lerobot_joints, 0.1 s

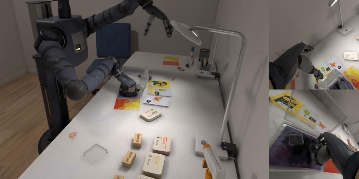R joints 57 35 -79 124 25 -93 82, 459 -77 1, 0 0 -100, 100 -1 0, 25, tips 17 19 107, 16 74 107, 6 45 64, -11 42 58, -22 41 52. L joints 114 -4 -80 58 -107 93 -120, 604 -89 370, 0 0 -100, -100 0 0, 96, tips 15 12 123, 21 -106 124, 4 -106 125, -13 -107 122, -28 -104 102. Torso joints 558. Camera 770 -1145 599, -23 86 -45, 97 26 1
{"right_j1.pos": 56.8, "right_j2.pos": 34.6, "right_j3.pos": -79.5, "right_j4.pos": 123.9, "right_j5.pos": 25.2, "right_j6.pos": -93.2, "right_j7.pos": 82.2, "right_grip.pos": 27, "right_thumb_x.pos": 17.0, "right_thumb_y.pos": 19.1, "right_thumb_z.pos": 106.6, "right_index_x.pos": 16.4, "right_index_y.pos": 74.3, "right_index_z.pos": 107.2, "right_middle_x.pos": 6.2, "right_middle_y.pos": 44.9, "right_middle_z.pos": 64.0, "right_ring_x.pos": -10.5, "right_ring_y.pos": 42.3, "right_ring_z.pos": 57.6, "right_little_x.pos": -21.7, "right_little_y.pos": 40.8, "right_little_z.pos": 52.3, "left_j1.pos": 114.1, "left_j2.pos": -3.5, "left_j3.pos": -79.6, "left_j4.pos": 58.2, "left_j5.pos": -106.8, "left_j6.pos": 92.5, "left_j7.pos": -119.8, "left_grip.pos": 100, "left_thumb_x.pos": 15.0, "left_thumb_y.pos": 12.0, "left_thumb_z.pos": 123.1, "left_index_x.pos": 21.1, "left_index_y.pos": -105.7, "left_index_z.pos": 124.2, "left_middle_x.pos": 3.9, "left_middle_y.pos": -106.2, "left_middle_z.pos": 125.3, "left_ring_x.pos": -12.6, "left_ring_y.pos": -106.9, "left_ring_z.pos": 121.5, "left_little_x.pos": -28.2, "left_little_y.pos": -104.4, "left_little_z.pos": 102.2, "t1.pos": 558.0}

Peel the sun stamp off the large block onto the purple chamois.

{"right_j1.pos": 56.7, "right_j2.pos": 34.6, "right_j3.pos": -79.5, "right_j4.pos": 123.9, "right_j5.pos": 25.2, "right_j6.pos": -93.1, "right_j7.pos": 82.2, "right_grip.pos": 10, "right_thumb_x.pos": 17.0, "right_thumb_y.pos": 21.7, "right_thumb_z.pos": 106.0, "right_index_x.pos": 16.8, "right_index_y.pos": 70.9, "right_index_z.pos": 106.4, "right_middle_x.pos": 6.2, "right_middle_y.pos": 44.4, "right_middle_z.pos": 64.2, "right_ring_x.pos": -10.7, "right_ring_y.pos": 42.6, "right_ring_z.pos": 57.5, "right_little_x.pos": -20.8, "right_little_y.pos": 40.7, "right_little_z.pos": 52.9, "left_j1.pos": 114.1, "left_j2.pos": -3.5, "left_j3.pos": -79.6, "left_j4.pos": 58.2, "left_j5.pos": -106.8, "left_j6.pos": 92.5, "left_j7.pos": -119.8, "left_grip.pos": 100, "left_thumb_x.pos": 15.0, "left_thumb_y.pos": 12.0, "left_thumb_z.pos": 123.1, "left_index_x.pos": 21.1, "left_index_y.pos": -105.7, "left_index_z.pos": 124.2, "left_middle_x.pos": 3.9, "left_middle_y.pos": -106.2, "left_middle_z.pos": 125.3, "left_ring_x.pos": -12.6, "left_ring_y.pos": -106.9, "left_ring_z.pos": 121.5, "left_little_x.pos": -28.2, "left_little_y.pos": -104.4, "left_little_z.pos": 102.2, "t1.pos": 557.9}
